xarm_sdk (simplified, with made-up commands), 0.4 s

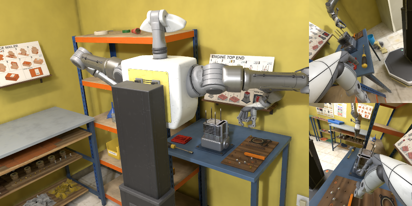R 462 -219 177, -36 5 -93, 13 99 0, 11, tips 17 31 122, 18 69 123, 7 47 80, -11 44 71. L 311 359 117, 0 0 -100, -30 95 0, 74, tips 9 10 133, 16 -112 134, 6 -47 81, -11 -43 72. Base. Camera -934 -777 817, 73 61 -31, 62 -78 -8
right.set_servo_cartesian([461.8, -219.4, 177.1, 179.9, -21.1, 172.5])
right.set_gripper_position(88)
right.move_thumb(16.5, 31.3, 122.2)
right.move_index(18.2, 69.5, 123.4)
right.move_middle(6.6, 46.9, 80.3)
right.move_ring(-10.8, 43.6, 71.1)
left.set_servo_cartesian([311.1, 358.8, 116.6, 179.8, 0.1, -162.5])
left.set_gripper_position(604)
left.move_thumb(8.7, 10.2, 133.0)
left.move_index(16.4, -112.5, 134.2)
left.move_middle(6.2, -46.8, 80.7)
left.move_ring(-10.7, -43.4, 71.9)
base.move(0.0, 0.0, 0.0)

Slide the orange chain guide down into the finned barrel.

right.set_servo_cartesian([459.0, -246.4, 149.9, 180.1, -24.3, 155.9])
right.set_gripper_position(86)
right.move_thumb(16.2, 31.4, 122.2)
right.move_index(17.8, 69.3, 124.0)
right.move_middle(6.5, 46.9, 80.4)
right.move_ring(-10.8, 42.8, 71.2)
left.set_servo_cartesian([311.2, 359.0, 116.6, 179.8, 0.1, -162.5])
left.set_gripper_position(606)
left.move_thumb(8.8, 10.4, 133.3)
left.move_index(16.6, -112.6, 134.2)
left.move_ring(-10.7, -43.4, 71.8)
base.move(0.2, 0.1, 0.0)
